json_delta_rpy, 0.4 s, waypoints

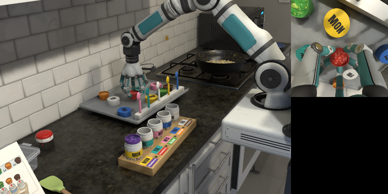R 674 -9 70, 0 0 -100, 55 83 0, 45, tips 0 -31 146, 29 -9 146, 18 25 146, -18 25 146, -29 -9 147. Base. Camera -152 1090 616, 53 -76 -38, -83 -56 -4

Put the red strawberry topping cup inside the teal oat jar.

{"arm": {"position": {"x": -45.6, "y": 138.3, "z": 61.3}, "rotation": {"roll": -0.1, "pitch": 0.2, "yaw": -7.0}, "grip": 0.19, "thumb": {"thumb_x": 0.0, "thumb_y": 10.3, "thumb_z": -4.3}, "index": {"index_x": -15.8, "index_y": 5.5, "index_z": -7.0}, "middle": {"middle_x": -8.4, "middle_y": -11.2, "middle_z": -5.9}, "ring": {"ring_x": 9.3, "ring_y": -12.4, "ring_z": -6.2}, "little": {"little_x": 16.0, "little_y": 5.9, "little_z": -7.1}}, "base": {"forward": 0.0, "left": 0.1, "turn_left": 0.0}}
